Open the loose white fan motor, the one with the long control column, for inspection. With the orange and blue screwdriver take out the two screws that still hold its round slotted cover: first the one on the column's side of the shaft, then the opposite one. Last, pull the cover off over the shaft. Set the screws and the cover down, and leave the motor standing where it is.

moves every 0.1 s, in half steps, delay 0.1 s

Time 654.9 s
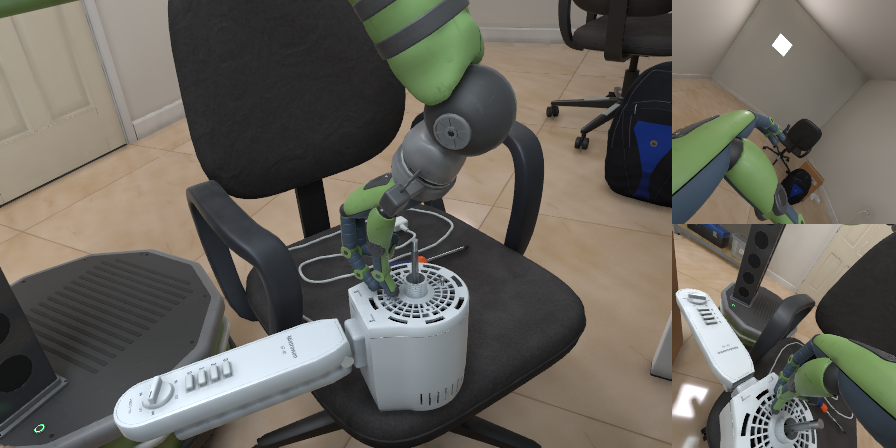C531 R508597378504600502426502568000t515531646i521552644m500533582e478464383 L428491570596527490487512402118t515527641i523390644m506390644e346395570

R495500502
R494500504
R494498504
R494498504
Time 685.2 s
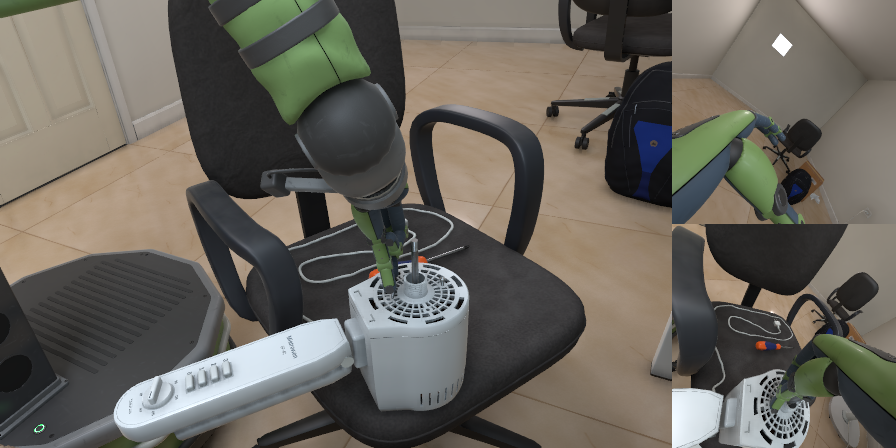C531 R510593377512599498520500598000t517531646i516555643m506534582e458455365 L427491570596527490487512402118t515527641i523390644m506390644e346395570

Rm500499500
R497496496
hold
hold
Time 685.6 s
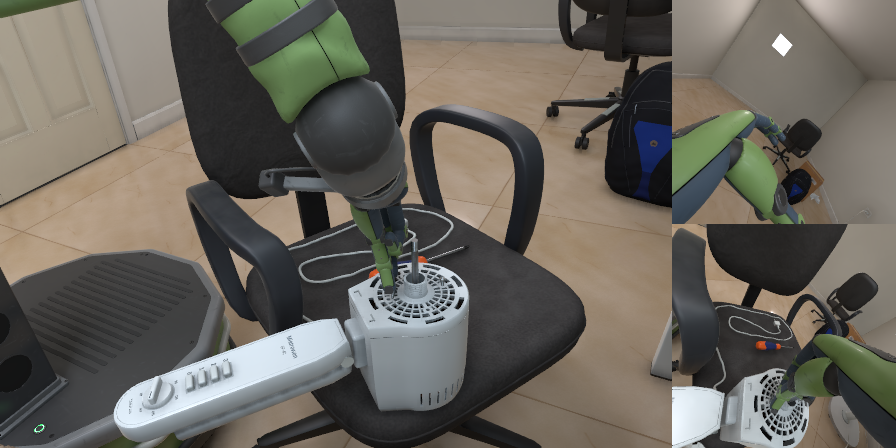C531 R510593376512599498520500598000t517531646i516555643m506534582e457455365 L427491570596527490487512402118t515527641i523390644m506390644e346395570

hold
R502500505
R504504511m500500499
R505506518
R504508520t498496500
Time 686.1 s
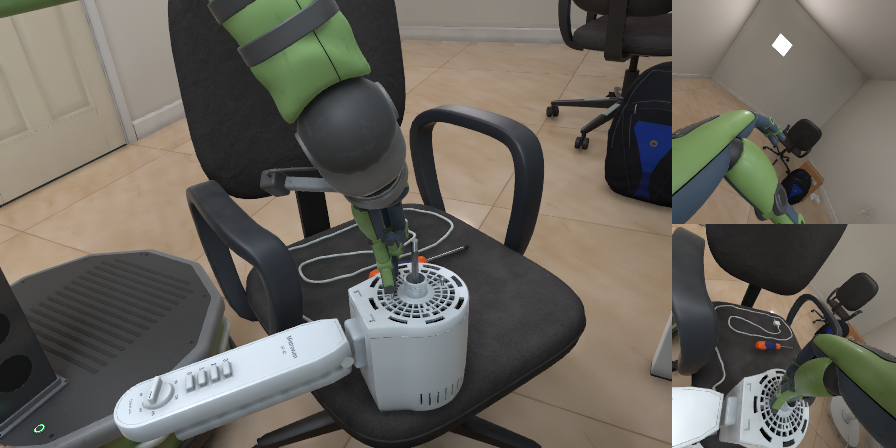C531 R510593376512599498520500598000t517531646i516555643m506534582e457455365 L427491570596527490487512402118t515527641i523390644m506390644e346395570

R503508521
R504508520t498497500
R503508517
R501506512
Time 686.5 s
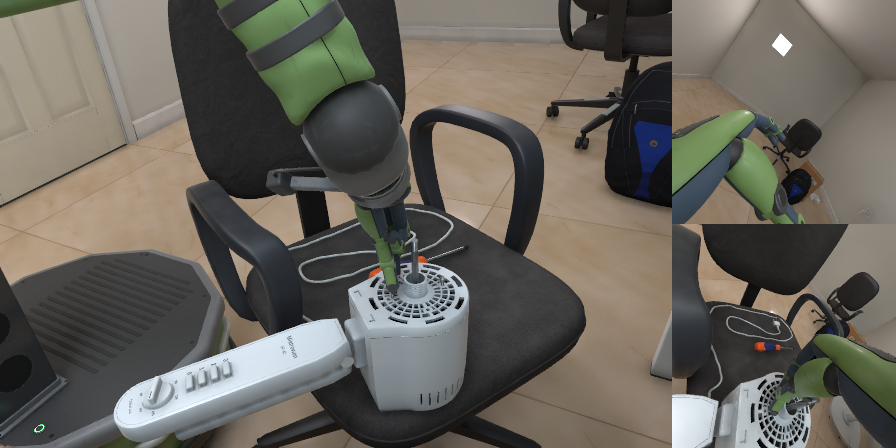C531 R511595380512599498520500598001t516529646i516555643m506534582e458456366 L427491570596527490487512402118t515527641i523390644m506390644e346395570

R499504506
R498502504
hold
Rt499498499
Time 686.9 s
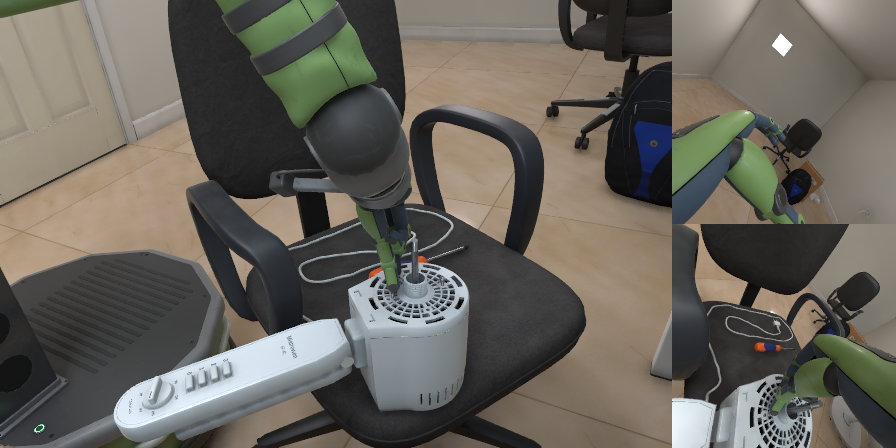C531 R511596381512599498520500598001t516529646i516555643m506534582e459457366 L427491570596527490487512402118t515527641i523390644m506390644e346395570

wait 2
R499500502m500500501
Rt499497499
R499502502
hold
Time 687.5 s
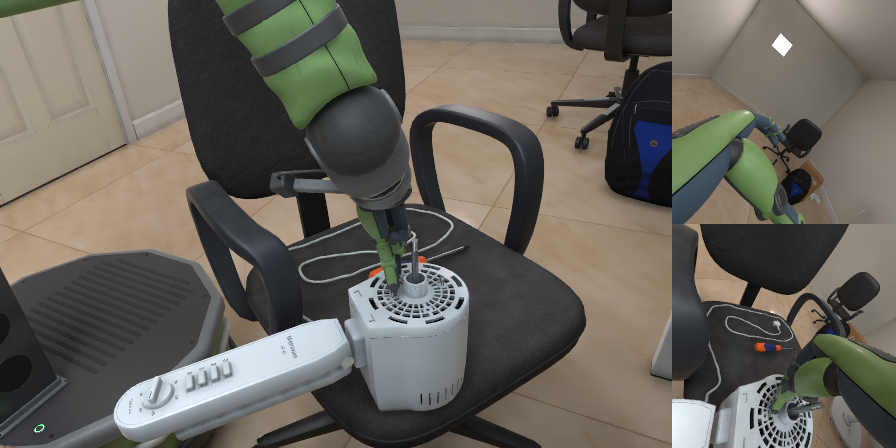C531 R511596381512599498520500598000t516531646i516555643m506534582e459457366 L427491570596527490487512402118t515527641i523390644m506390644e346395570

hold
hold
hold
hold
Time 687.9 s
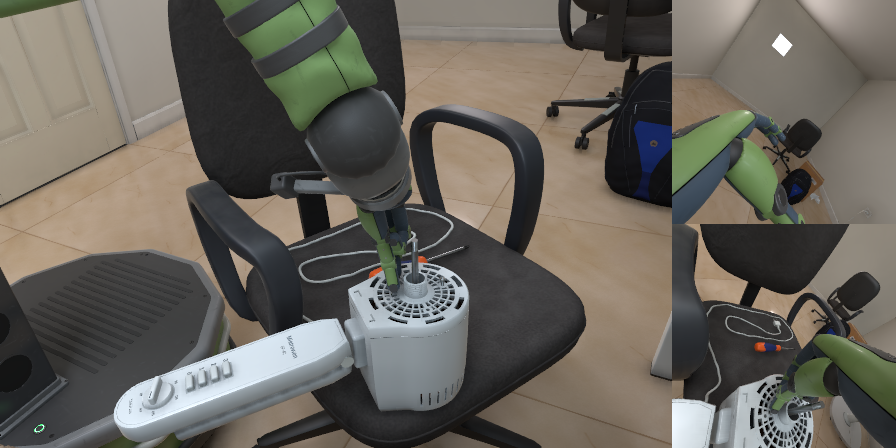C531 R511596381512599498520500598000t516531646i516555643m506534582e459458366 L427491570596527490487512402118t515527641i523390644m506390644e346395570

hold
R497500501
Rm500500499
R499500502
R498498504
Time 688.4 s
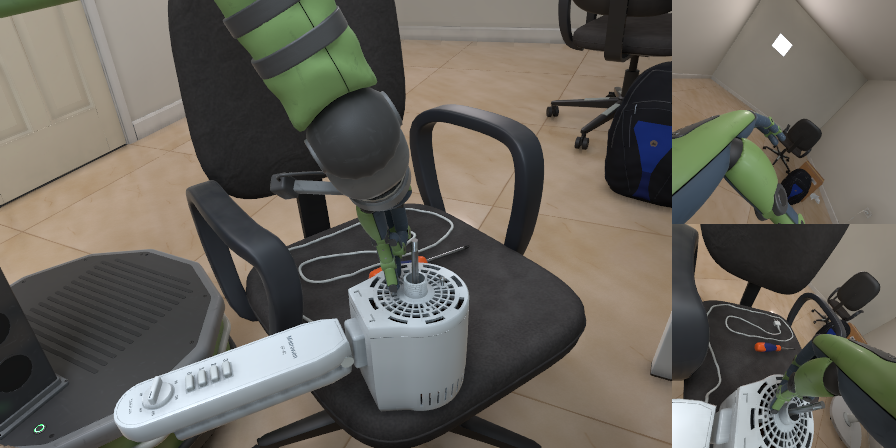C531 R511596381512599498520500598000t516531646i516555643m506534582e459458366 L427491570596527490487512402118t515527641i523390644m506390644e346395570

R500498504t498495499
hold
Rt498494499
R499500502t498494499
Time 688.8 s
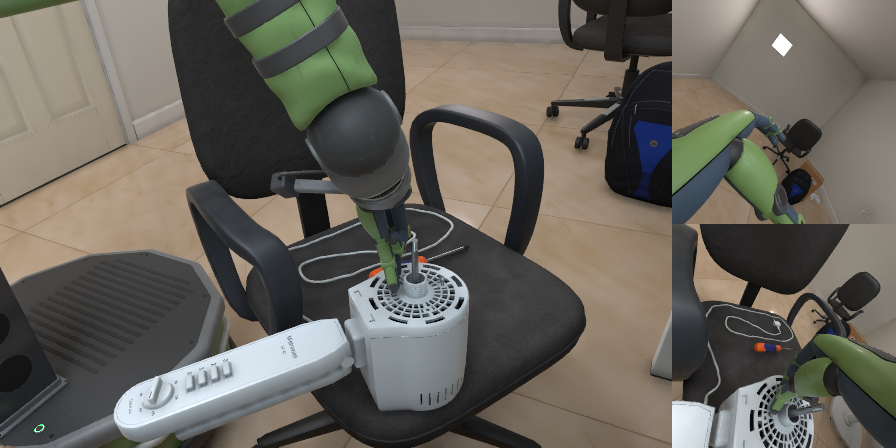C531 R511596382512599498520500598000t516530646i516555643m506534582e459458366 L427491570596527490487512402118t515527641i523390644m506390644e346395570

Rt497494499
Rt497494499
Rt497494499
Rt498494499m500500501
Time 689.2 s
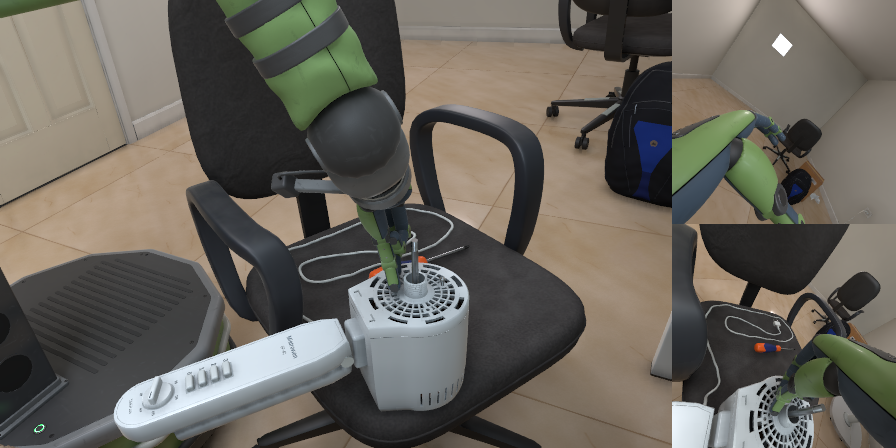C531 R511597382512599498520500598001t515529646i516555643m506534582e459458366 L427491570596527490487512402118t515527641i523390644m506390644e346395570

Rt498494499
Rt498494499
hold
hold
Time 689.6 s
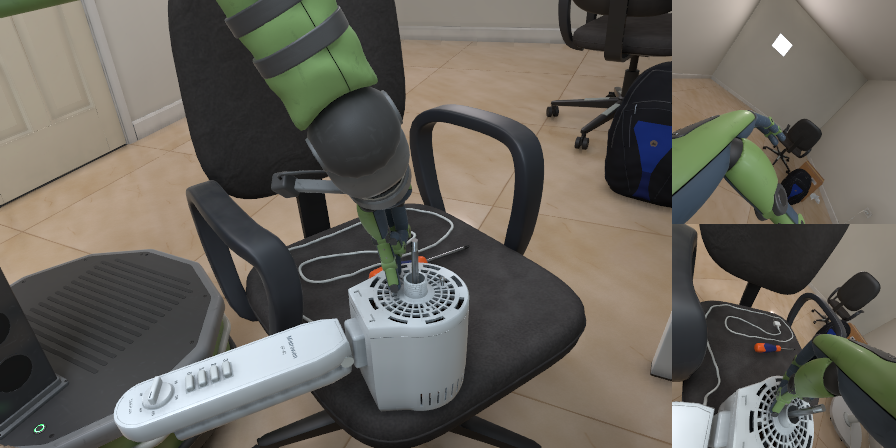C531 R511597382512599498520500598002t515528646i516555643m506534582e459458366 L427491570596527490487512402118t515527641i523390644m506390644e346395570

hold
Rt498494498
hold
hold
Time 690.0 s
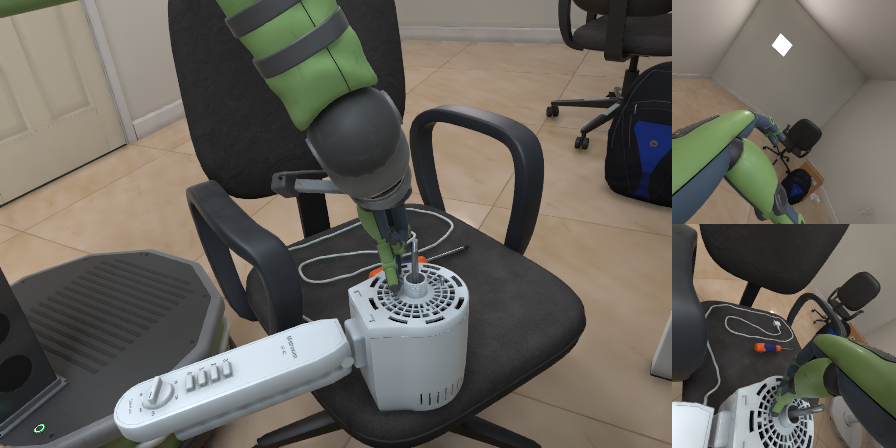C531 R511597382512599497520500598001t515528646i516555643m506534582e459458366 L427491570596527490487512402118t515527641i523390644m506390644e346395570

R498496499
R498494499
R497492501m500500501
R497488501t498494498
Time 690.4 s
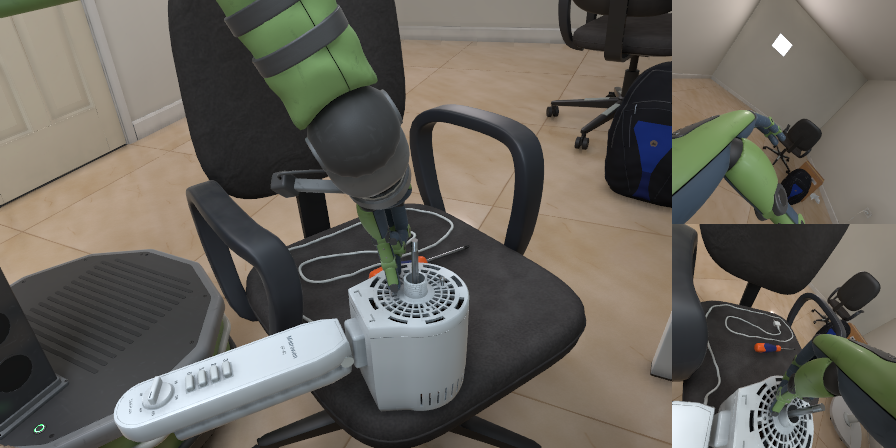C531 R511596382512599497520500598001t515528646i516555643m506534582e459457366 L428491570596527490487512402118t515527641i523390644m506390644e346395570

R496482503t500497498
R495478502t501498498
R495482502
hold
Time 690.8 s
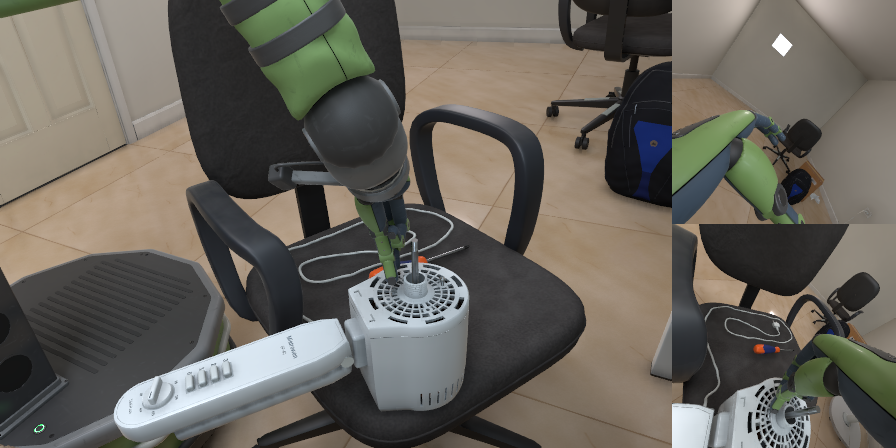C531 R511594382512599497520500598000t517532646i516555643m506534583e459455366 L427491570596527490487512402118t515527641i523390644m506390644e346395570

hold
hold
hold
R496498498500492500500t498497498i499497500
R497496496497482501500t498497499
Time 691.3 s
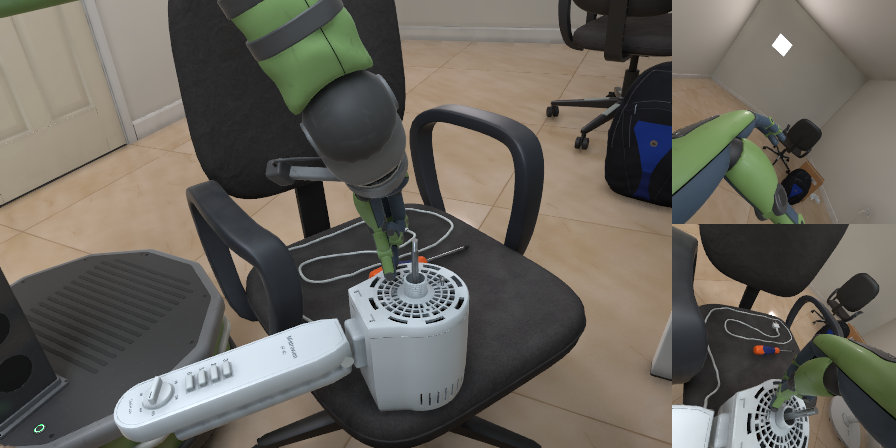C531 R510593382512599498520500598000t517533646i516555644m506534583e459454366 L427491570596527490487512402118t515527641i523390644m506390644e346395570

R495496496497470501500
R494496495496462503500
R492496494496458503500i500499500
R493496492496454503500
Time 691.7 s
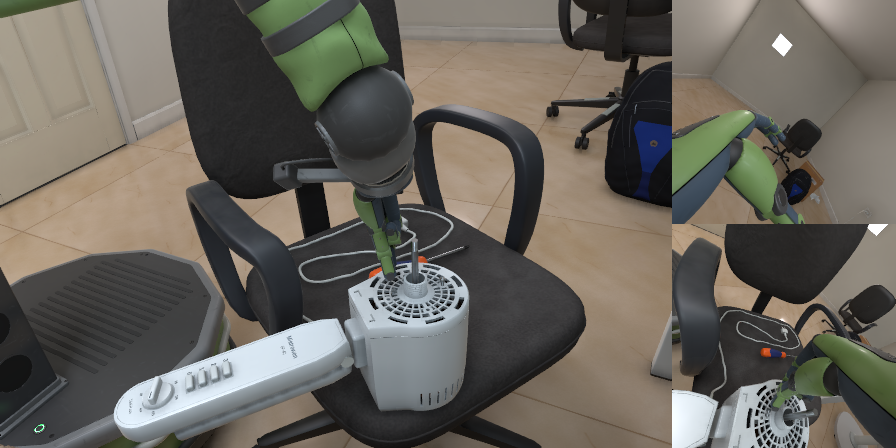C531 R510593381511599498507501600000t517534646i515553644m506534583e461454368 L427491570596527490487512402118t515527641i523390644m506390644e346395570

R492496494496454503500t498496500
R494496495496452505500
R492496494496452505500
R495496493496452505500i501500500e537504534
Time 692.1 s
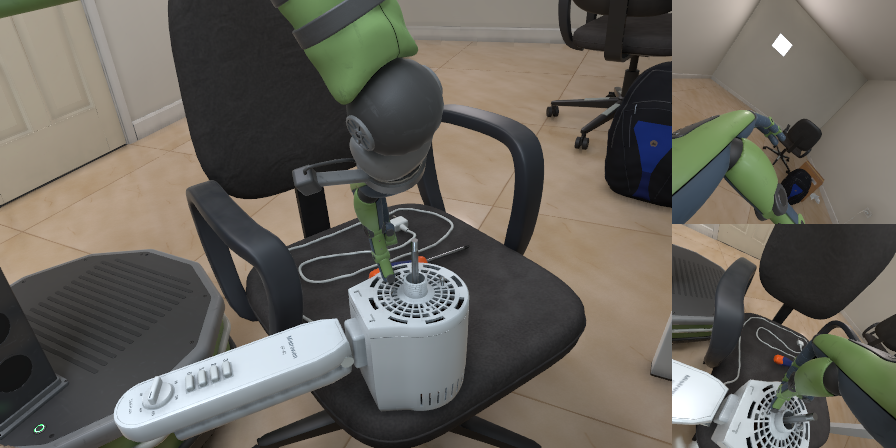C531 R509593380510599499482503598000t516532646i515552644m506534583e466455371 L428491570596527490487512402118t515527641i523390644m506390644e346395570

R493496492494454504500
R495496493495454502500
R496496494496454503500
R499498493496452503500
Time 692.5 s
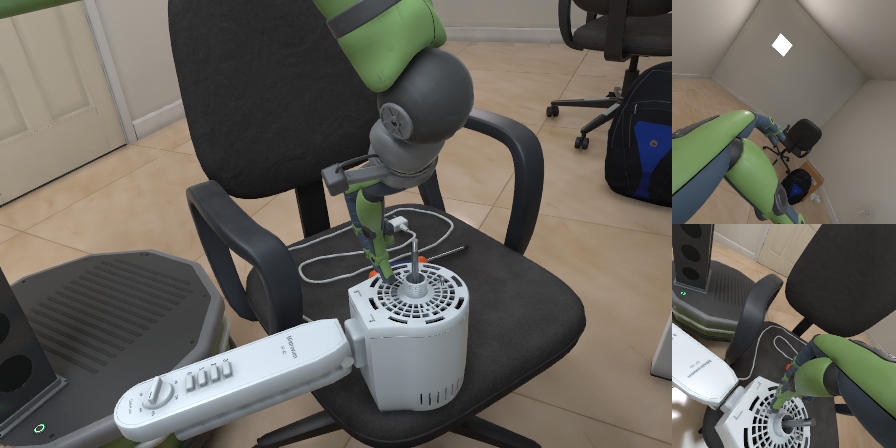C531 R508592379509600499454505589000t516532646i516552644m506534583e471455376 L428491570596527490487512402118t515527641i523390644m506390644e345395570

R501498494496452505500i499500500
R501500494494452504500
R499500493494454504500
R499500493496454503500
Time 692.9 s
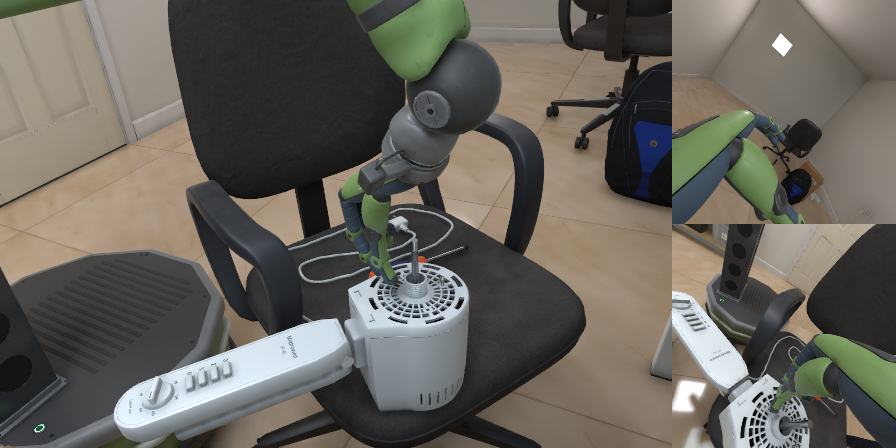C531 R508592378507600499433506574000t516532646i515552644m506534583e476456381 L428491570596527490487512402118t515527641i523390644m506390644e345395570

R499498493496454503500e513508515
R501498494496456503500
R500498496496460503500e505508507
R500500496496464503500e501510503
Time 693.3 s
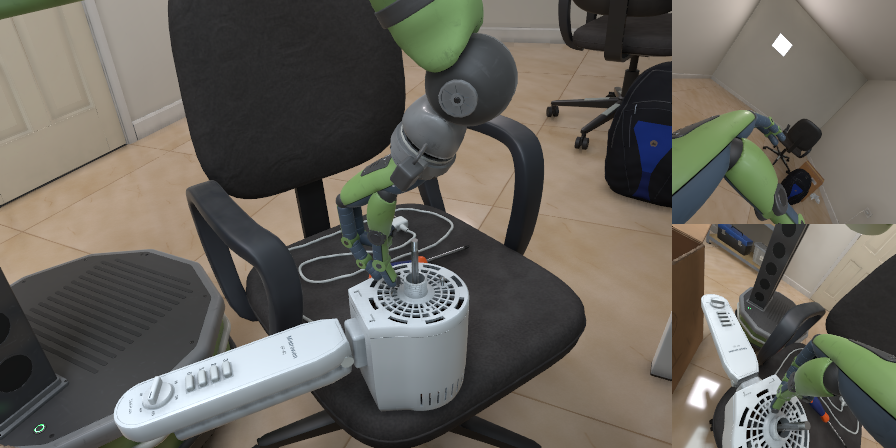C531 R508593377506600498416506555000t516532646i515552644m506534583e478457384 L428491570596527490487512402118t515527641i523390644m506390644e345395570

R499500497496470503500
R499500497497478501500
R499498497497486501500
hold
